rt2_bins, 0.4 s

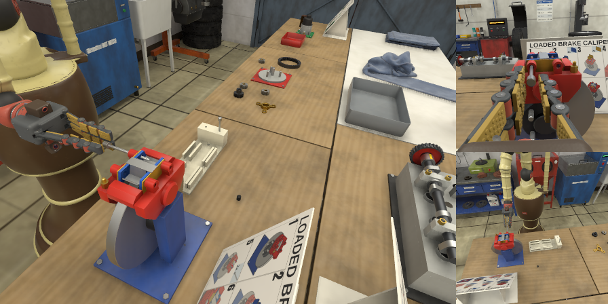R 603 21 264, 92 40 -1, 40 -92 0, 18. Base. Camera 1060 -91 605, -51 56 -65, 69 72 7

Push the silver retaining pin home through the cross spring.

0 116 125 129 124 136 128 255 128 128 128
